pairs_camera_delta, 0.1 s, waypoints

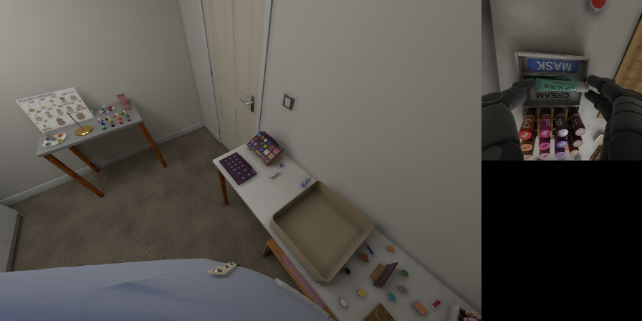R 974 735 568, -9 71 70, -74 42 -52, 92, tips 0 -58 176, 15 55 178, -15 56 178. Base. Camera 968, -1 -65 -76

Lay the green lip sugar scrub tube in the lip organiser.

position x=-1 y=+0 z=+0 grip=-14 thumb thumb_x=+0 thumb_y=+1 thumb_z=+0 index index_x=+0 index_y=-2 index_z=+0 middle middle_x=+0 middle_y=-2 middle_z=+0 | base forward=+0 left=+0 turn_left=+0.0
